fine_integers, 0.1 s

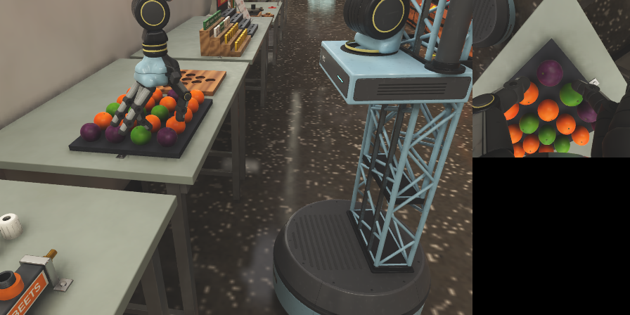R 652 168 916, 0 0 -100, 82 57 1, 70, tips 0 -48 176, 30 124 158, 0 46 178, -30 124 158. Camera 448 1068 1318, 1 -86 -51, -100 0 -2
65199,16818,91623,14499,27844,91,7044,0,-4822,17594,3034,12359,15795,0,4552,17796,-3034,12357,15797

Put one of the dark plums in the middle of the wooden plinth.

65205,16716,90612,14486,27847,93,7027,0,-4865,17606,3034,12459,15730,0,4609,17801,-3034,12458,15731
